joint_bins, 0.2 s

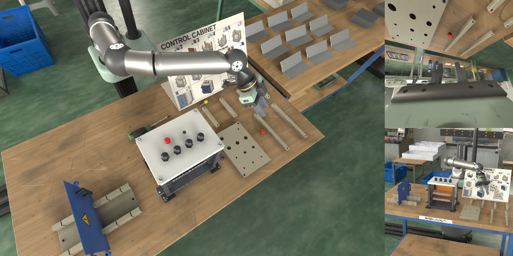R joints 9 74 86 71 84 -55 34, 738 357 166, 56 37 -74, -56 83 -2, 29. Torso joints 517. Base. Camera 935 -81 750, -40 26 -88, 52 86 2

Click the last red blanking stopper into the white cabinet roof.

125 140 124 123 128 140 115 68 128 128 128 128
